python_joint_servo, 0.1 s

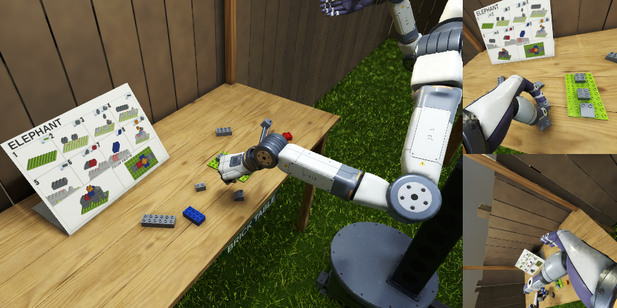R joints 32 33 -10 133 -120 66 -63, 498 -83 482, 16 98 7, 90 -12 -41, 96, tips 15 -12 123, 21 106 124, 4 106 125, -13 107 122, -28 104 102. L joints -25 45 27 103 50 -50 32, 435 524 81, 22 -30 -93, -83 -56 -1, 9, tips 17 -33 124, 23 -57 125, 10 -57 125, -10 -42 56, -22 -41 51. Torso joints 754. Base. Camera -49 1059 735, 53 -58 -62, -73 -68 0
right.servo_j([0.565, 0.574, -0.173, 2.326, -2.098, 1.149, -1.092])
right.gripper.move(0.096)
right.move_thumb(0.015, -0.012, 0.123)
right.move_index(0.021, 0.106, 0.124)
right.move_middle(0.004, 0.106, 0.125)
right.move_ring(-0.013, 0.107, 0.122)
right.move_little(-0.028, 0.104, 0.102)
left.servo_j([-0.442, 0.778, 0.464, 1.795, 0.869, -0.873, 0.562])
left.gripper.move(0.009)
left.move_thumb(0.017, -0.033, 0.124)
left.move_index(0.023, -0.057, 0.125)
left.move_middle(0.010, -0.057, 0.125)
left.move_ring(-0.010, -0.042, 0.056)
left.move_little(-0.022, -0.041, 0.051)
torso.move(0.754)
base.move(0.000, 0.000, 0.000)

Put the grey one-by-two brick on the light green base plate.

left.servo_j([-0.407, 0.825, 0.382, 1.804, 0.968, -0.857, 0.454])
left.gripper.move(0.000)
left.move_thumb(0.019, -0.064, 0.109)
left.move_index(0.020, -0.043, 0.119)
left.move_middle(0.005, -0.040, 0.115)
left.move_ring(-0.010, -0.044, 0.056)
left.move_little(-0.021, -0.041, 0.051)
